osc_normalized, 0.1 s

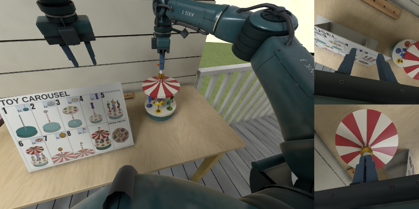R 583 -160 295, 1 0 -100, -98 21 -1, 2. L 526 129 362, 26 5 -97, 22 -97 0, 44. Base. Head -14 42. Camera 108 -20 498, 72 -18 -67, -24 -97 0

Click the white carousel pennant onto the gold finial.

[0.000, 0.000, -0.020, 0.000, 0.000, 0.000, 1.00, 0.000, 0.000, 0.000, 0.000, 0.000, 0.000, 0.19, 0.000, 0.000, 0.000, 0.000, 0.000]
